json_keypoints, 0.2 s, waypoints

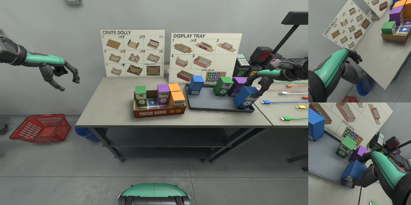R 536 -472 110, 0 0 -100, 99 -12 0, 55, tips 15 12 124, 24 82 126, 6 82 125, -10 40 63, -21 39 57. L 488 341 187, 0 0 -100, -90 44 0, 42, tips 15 -19 124, 24 -75 125, 7 -75 125, -10 -40 66, -21 -39 59. Base. Head 0 38. Camera 157 0 438, 68 0 -74, 0 -100 0
{"right": {"points": [536.1, -472.7, 229.8, 498.4, -467.6, 109.9, 572.9, -476.9, 109.7], "thumb": [15.3, 11.8, 124.5], "index": [24.0, 81.7, 125.6], "middle": [6.1, 82.1, 125.4], "ring": [-9.9, 39.9, 62.6], "little": [-21.0, 39.5, 56.7]}, "left": {"points": [488.2, 341.1, 306.8, 460.3, 354.3, 186.8, 515.8, 327.3, 186.7], "thumb": [14.9, -18.5, 124.2], "index": [23.9, -75.2, 125.2], "middle": [6.5, -75.3, 125.2], "ring": [-10.0, -40.0, 66.3], "little": [-21.4, -39.3, 59.4]}, "base": [0.0, 0.0, 0.000], "head": [0.001, 0.664]}

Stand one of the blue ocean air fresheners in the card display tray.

{"right": {"points": [536.3, -472.7, 263.4, 506.0, -468.5, 143.5, 565.7, -476.0, 143.3], "thumb": [16.2, 22.9, 123.4], "index": [22.9, 74.9, 124.5], "middle": [6.0, 75.3, 124.3], "ring": [-9.9, 39.9, 59.6], "little": [-21.0, 39.7, 55.3]}, "left": {"points": [487.8, 341.4, 306.9, 459.9, 354.7, 186.9, 515.4, 327.6, 186.9], "thumb": [15.0, -18.4, 124.2], "index": [23.8, -75.4, 125.2], "middle": [6.5, -75.4, 125.2], "ring": [-10.1, -39.8, 65.7], "little": [-20.8, -38.9, 59.0]}}
